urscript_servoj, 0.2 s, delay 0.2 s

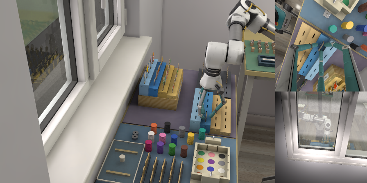R joints 141 3 -96 101 116 -82 88, 557 164 47, 2 -1 -100, 99 10 2, 27, tips 0 -20 199, 17 10 200, -17 10 200. Torso joints 94. Base. Camera 453 1395 937, 26 -80 -54, -95 -31 0
servoj([2.4693, 0.0586, -1.6690, 1.7601, 2.0272, -1.4341, 1.5391])
rq_move(216)
set_thumb([0.000, -0.020, 0.199])
set_index([0.017, 0.010, 0.200])
set_middle([-0.017, 0.010, 0.200])
set_torso([0.094])
set_base([0.000, 0.000, 0.0000])

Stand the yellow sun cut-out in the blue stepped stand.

servoj([2.5003, 0.0877, -1.6287, 1.7455, 2.0657, -1.4875, 1.5149])
set_thumb([0.000, -0.019, 0.199])
set_base([0.000, 0.000, -0.0001])
